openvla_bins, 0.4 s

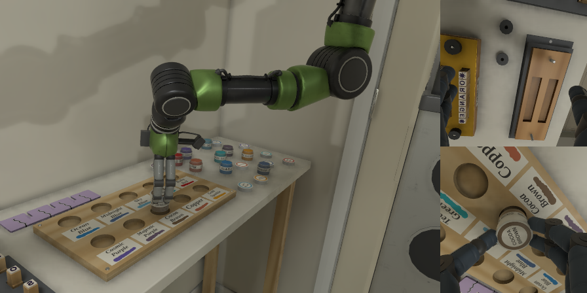R -128 96 696, -11 96 26, 30 28 -91, 33, tips 0 -26 144, 12 24 146, -12 24 146. L -480 160 219, 2 94 34, 87 16 -47, 126, tips 0 75 145, 12 -74 147, -12 -74 147. Base. Camera 378, 8 -95 -31

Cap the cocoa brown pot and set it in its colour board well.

128 139 132 127 128 129 36 128 128 128 128 128 128 128 128 128 128 128 128 128 128 128 255 128 128 128 128 128 128 128 128 128 128 128 128
